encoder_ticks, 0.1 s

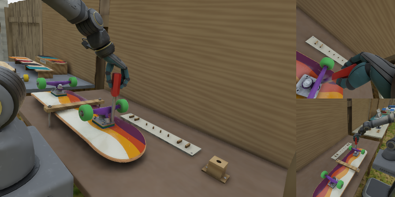R joints 20 -18 39 127 -15 38 44, 409 99 235, -2 0 -100, 97 -25 -1, 23, tips 12 22 104, 17 56 105, 3 58 105. Torso joints 585. Base. Camera 33 -398 377, 72 64 -28, 68 -72 14
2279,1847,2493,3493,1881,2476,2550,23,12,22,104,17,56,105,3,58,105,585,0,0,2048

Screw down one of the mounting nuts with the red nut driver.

2481,1922,2778,3392,1714,2699,3004,8,14,36,100,17,47,102,3,53,103,584,0,0,2048
